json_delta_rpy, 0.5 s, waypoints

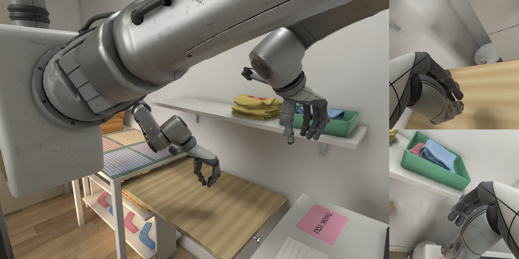R 500 -386 1131, 17 0 -98, 92 -34 16, 39, tips 14 23 134, 25 78 135, 7 78 136, -11 79 132. L 495 -99 879, 8 1 -100, -63 77 -4, 1, tips 17 -43 133, 24 -60 134, 6 -62 134, -11 -63 131. Base. Camera -69 -563 1299, 70 66 -29, 69 -72 2

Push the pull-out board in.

{"right": {"position": {"x": -0.2, "y": 0.5, "z": 0.0}, "grip": 0.38, "thumb": {"thumb_x": 0.3, "thumb_y": 0.2, "thumb_z": 0.1}, "index": {"index_x": -0.1, "index_y": -0.7, "index_z": 0.0}, "middle": {"middle_x": 0.0, "middle_y": 0.1, "middle_z": 0.0}, "ring": {"ring_x": 0.0, "ring_y": -0.2, "ring_z": 0.0}}, "left": {"position": {"x": -7.2, "y": -94.9, "z": -38.3}, "rotation": {"roll": -0.4, "pitch": 2.3, "yaw": -0.8}, "grip": 0.00, "thumb": {"thumb_x": 0.0, "thumb_y": -0.9, "thumb_z": 0.3}, "index": {"index_x": 0.1, "index_y": 0.6, "index_z": 0.8}, "middle": {"middle_x": 0.0, "middle_y": 2.3, "middle_z": -0.2}, "ring": {"ring_x": 0.0, "ring_y": 4.5, "ring_z": 0.0}}}
